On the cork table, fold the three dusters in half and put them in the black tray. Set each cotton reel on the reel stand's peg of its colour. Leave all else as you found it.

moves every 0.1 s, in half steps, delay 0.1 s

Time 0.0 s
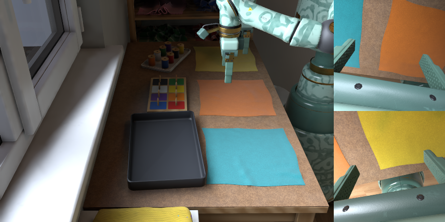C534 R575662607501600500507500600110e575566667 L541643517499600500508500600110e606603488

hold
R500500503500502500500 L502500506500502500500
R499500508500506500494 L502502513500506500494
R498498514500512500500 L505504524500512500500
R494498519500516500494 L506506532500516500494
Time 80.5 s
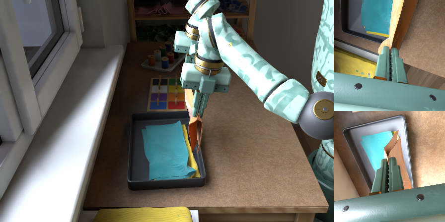C534 R508637496481598499598519504002e547554558 L510635445481598499598519504003e567605395

R446496494499500513500 L447498492501500514500
R446498494499498513500 L446498494501500514500
R446498494499498513500 L446498494499500516500
R445500496499500516500 L445500496499500516500
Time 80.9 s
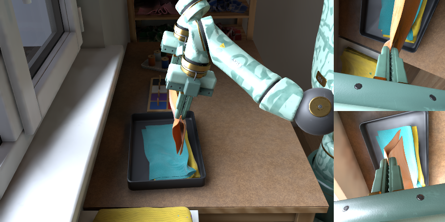C534 R497637495473596499596527505002e546555554 L499635444473596499596527504003e566605399

R445502496499500516500 L443502497499500516500
R444506498499500516500 L443506497499500516500
R444510498499500516500 L443508497499500516500
R447510499499500516500 L446510497499500516500
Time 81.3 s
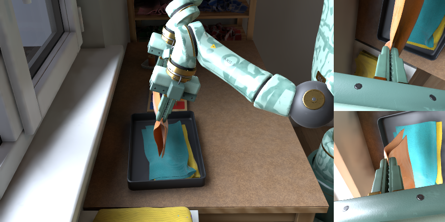C534 R485638494463593498593537505002e545558550 L487636443464593498593536504003e564603402

R453512500499500516500 L452512498499500516500
R457514499499500513500 L459514498499500516500
R467518499500500510500 L467516499499500513500
R474520499500500510500 L473520500500500510500
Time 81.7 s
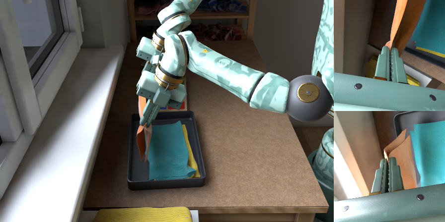C534 R475641494455589498589545504002e544563546 L477639443455589497589545504003e562601404

R480522500 L480522500500502507500
R484520499499500506500 L484520499499502506500
R489516498 L489516498501500504500
R493512500501500504500 L493512500
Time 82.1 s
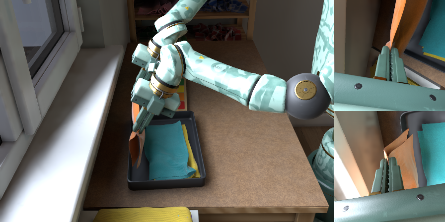C534 R471646494451587497587549504002e544568543 L472644443451587497587549503003e562601406

R496506501
L500502500
hold
hold
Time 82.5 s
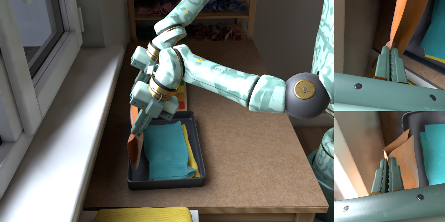C534 R470647494450586498586550505002e545570542 L472645443450587498587550504003e562601407

hold
hold
hold
hold
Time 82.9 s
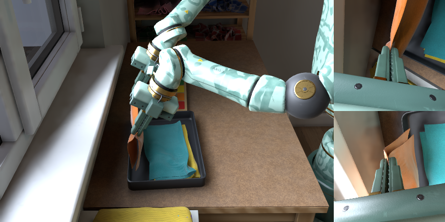C534 R470647494450586498586550505002e545570542 L472645443450587498587550504003e562601407

hold
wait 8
R504502499 L504502499
R507506500 L507504500
R508510501499500498500 L510508500
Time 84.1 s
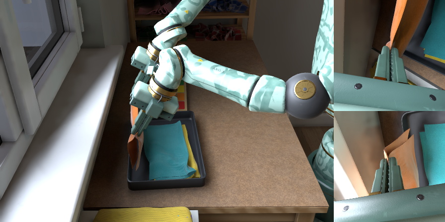C534 R470647494450586498586550504002e545570542 L472646443450587498587550504003e562601407

R511512502500500497500 L511512502499500498500
R514514502500500497500 L514516502500500497500
R516518501500500497500 L516518501500500497500
R518520501499500496500 L520520500500500497500
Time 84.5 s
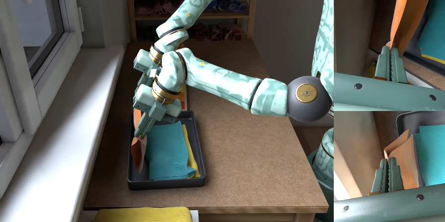C534 R472650494451587498587549505002e545571542 L474648443451587498587549504003e563603406

R520520500 L522520499499500496500
R523520501500500497500 L521520502499500496500
R523520501502500496500 L521520502501500494500
R523520501501500494500 L523520501
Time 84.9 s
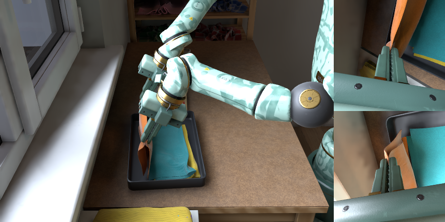C534 R476654494453588497588547505002e545572544 L478653443454589498588546504003e565605405

R523518501499500496500 L522518499500500497500
R523518501499500496500 L523518501499500496500
R523518501 L524518502499500496500
R521518502500500497500 L524518502499500496500
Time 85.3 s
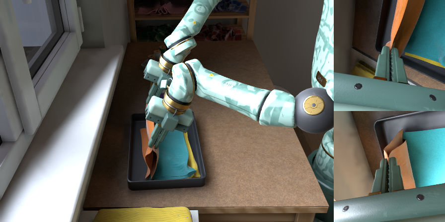C534 R481659494457590498590543505002e545574545 L483657443456590498590544504003e567608404

R523520501499500496500 L523520501501500494500
R523520501501500494500 L523518501
R521518502 L523518501500500497500
R523518501500500497500 L523520501499500496500
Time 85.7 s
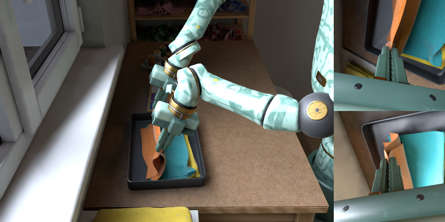C534 R485663494459591498591541505002e546576545 L487661444459591498591541504003e569611403

R523520501499500496500 L523520501501500494500
R523520501501500494500 L524518502501500494500
R523518501501500494500 L523518501
R523518501499500496500 L523518501499500496500
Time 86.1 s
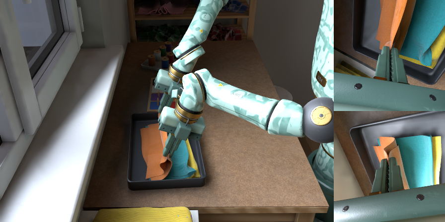C534 R490667495462593498592538505002e546577546 L492665444462593498593538504003e572613402

R521520502499500496500 L523520501501500494500
R521520502501500494500 L521520502501500494500
R521520502501500494500 L520520500501500494500
R520520500500500493500 L520520500500500493500
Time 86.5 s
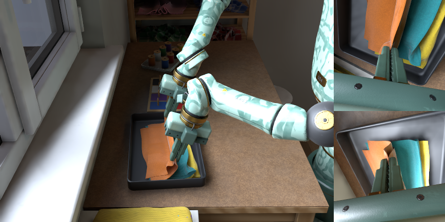C534 R494671495465594498594535505002e547579547 L496670444465594498594535504003e574615402

R520520500500500493500 L520520500500500493500
R517516500501500494500 L518518501500500493500
R513514501501500494500 L514516499
R510512500 L510510500500500497500
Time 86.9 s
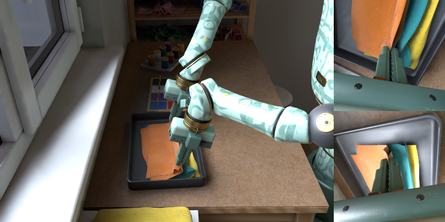C534 R498676495470595498595530505002e547582546 L500674444470595498595530504003e575616402

R508508501500500497500 L507506500500500497500
hold
hold
L500500500
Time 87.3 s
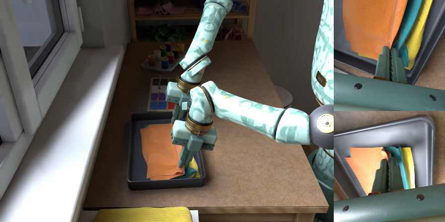C534 R500677495472596499596528505002e548583546 L502676444472596499596528504003e576617402

hold
hold
R500500500500500500526 L501498502500500500525
hold
hold
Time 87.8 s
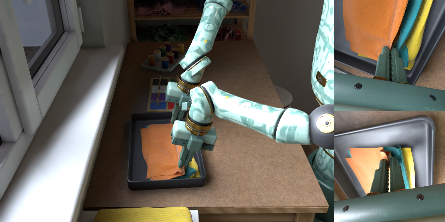C534 R500678495472596499596528505020e548583546 L502676444472596499596528504005e576617402

hold
hold
R503494500 L502494499
R504490499 L504490499
R504486499 L504486499
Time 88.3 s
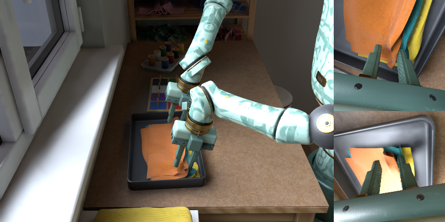C534 R500677495472596499596528505028e548582546 L502675444472596499596528504028e576617402

R506482501 L504482499500500503500
R503478500500500503500 L503478500
R500478500 L500478500500500503500
R493478500499500506500 L493478500501500504500
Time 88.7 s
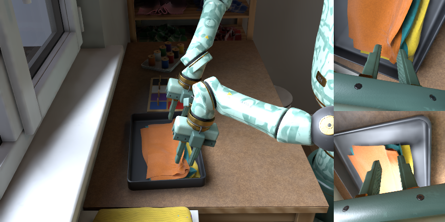C534 R500674495471596499596529505028e547580548 L502672444471596499596529504028e576617400

R487478499500500507500 L484478499500500507500
R477480499500500507500 L474480499499500508500
R472482498500500507472 L470482500499500508472
R470488497499500508500 L470490500500500507500
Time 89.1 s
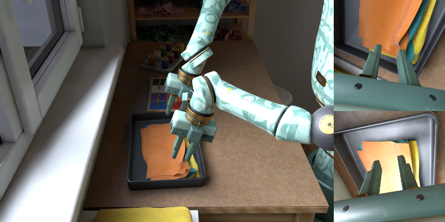C534 R497669495467594498594533505028e547577548 L499668444467594498594534504028e575616400

R473494497499500508500 L473496500500500507500
R475500496499500508500 L473498497499500508500
R475502493500500507500 L474502499499500508500
R476504490500500507500 L473506500499500508500
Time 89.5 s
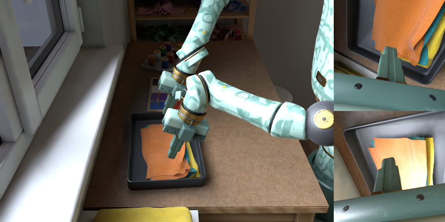C534 R491668495462592498592538505000e546578547 L493666444462592498592538504000e573614402

R476506490499500508500 L473508500500500507500
R477510492499500508500 L474510499500500507500
R479514491500500507500 L477512499500500507500
R480514490500500507500 L480512500500500507500
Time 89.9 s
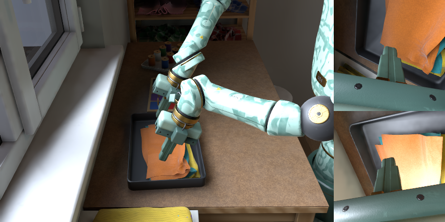C534 R486670493457590497590543504000e547581543 L487668444457590498590543504000e571613404

R486514491499500506500 L483512500499500506500
R488510494 L487510502
R492508496500500503500 L491508501500500503500
L496504501
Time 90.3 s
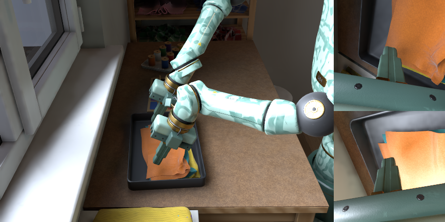C534 R483673491454589497589546504000e548584539 L483671444454589497589546504000e570612407

hold
R500498500
hold
hold
R500502500 L502502499
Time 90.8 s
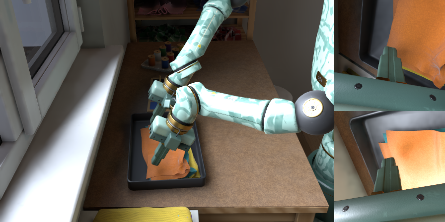C534 R482674490453588497588547504000e548585538 L483672444453588497588547504000e569612407

R500506500 L502506499
R500510500 L500510500
R500514500 L500514503
R500518500 L500516500
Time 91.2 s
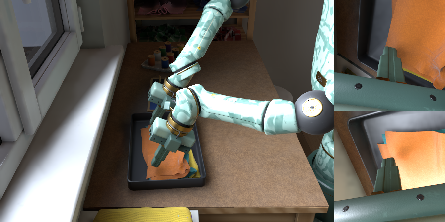C534 R482675490453588497588547504000e548586537 L483674444453588498588547504000e570612408

R502518499 L502518499
R500516500 L502518499
R501516502 L501516502
R500512500 L501512502
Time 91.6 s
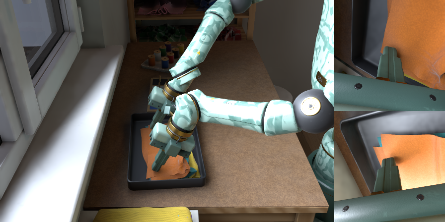C534 R482679490453588497588547504000e549589535 L483678444453588497588547504000e570612410

R500508500 L500508500
L500504500
L500500500
hold
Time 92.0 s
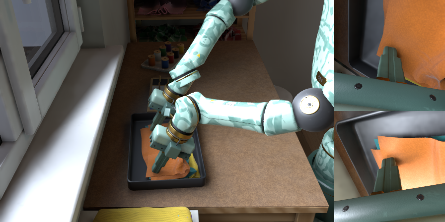C534 R482681490453588497588547504000e550591534 L483679444453588498588547504000e569612411

hold
hold
R502500499
hold
hold
R500502500
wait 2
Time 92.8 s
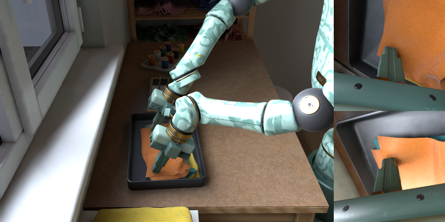C534 R482681490453588497588547504000e550591534 L483679444453588497588547504000e569612411

R499500498
R498500497 L500500497
R496500495 L502500496
R495500496 L504502495
R495502496 L502502496
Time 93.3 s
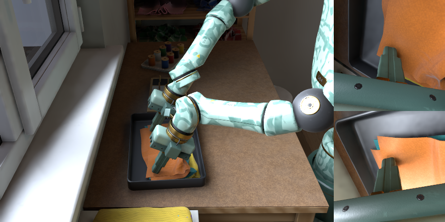C534 R481681490453588497588547504000e550591533 L483679444453588497588547504000e570612410

R494502495 L502500496
R494500495 L502500493
R494500495 L502502493
R496502495
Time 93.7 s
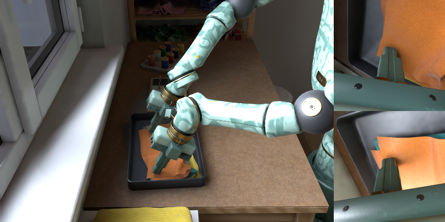C534 R480681489453588497588547504000e551592531 L483679443453588498588547504000e570613409

R498502497
L500502497
hold
hold
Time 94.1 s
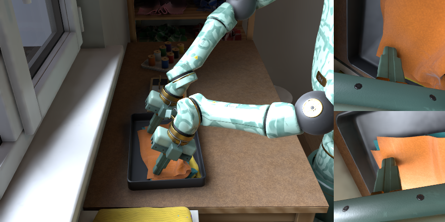C534 R479681488453588497588547504000e551593529 L483679442453588498588547504000e570613409

L502500499
hold
hold
R500498500501500502500
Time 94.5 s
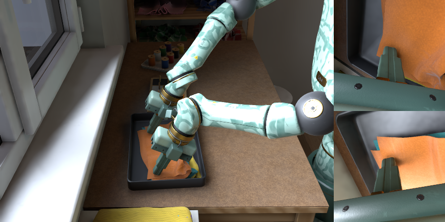C534 R479681488453588497588547504000e551593529 L483679442453588498588547504000e570613408

R500494500501500504500
R497490500499500506500
R497486500499500508500
R497486500499500508500
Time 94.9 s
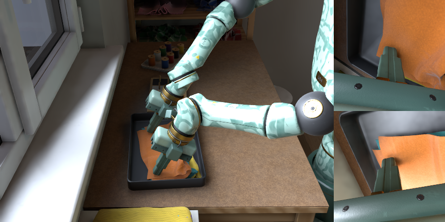C534 R479680488450587497587550504000e551592530 L483679442453588498588547504000e570613408

R496490501500500510500
R487496499500500510500
R482498499500500510500
R479498498500500510500
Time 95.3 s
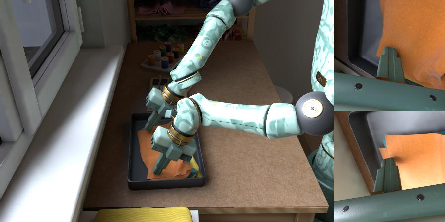C534 R477678488444583497583556504000e550591532 L483679442453588497588547504000e570613408

R477498499500500510500
R482502499500500510500
R489506498500500507500
R496512501499500506500
